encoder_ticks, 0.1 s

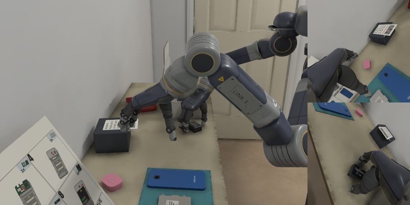R joints 17 68 -83 103 43 -73 45, 444 69 865, 2 2 -100, 78 62 2, 70, tips 15 4 125, 23 89 126, 6 90 125, -10 41 66, -21 39 60. L joints 55 71 -29 73 62 -97 -24, 554 425 1030, 8 -3 -100, -94 34 -9, 96, tips 15 12 123, 21 -106 124, 4 -106 125, -13 -107 122, -28 -104 102. Torso joints 503. Base. Camera 455 1028 1343, 13 -92 -37, -99 -13 -4
2244,2818,1100,3219,2533,1216,2564,70,15,4,125,23,89,126,6,90,125,-10,41,66,-21,39,60,2675,2855,1716,2881,2758,947,1773,96,15,12,123,21,-106,124,4,-106,125,-13,-107,122,-28,-104,102,503,0,0,2048

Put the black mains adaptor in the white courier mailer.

2243,2818,1100,3217,2533,1217,2563,70,15,4,124,23,90,125,6,90,125,-10,41,66,-21,39,60,2675,2855,1716,2881,2758,948,1773,96,15,12,123,21,-106,124,4,-106,125,-13,-107,122,-28,-104,102,503,0,0,2048
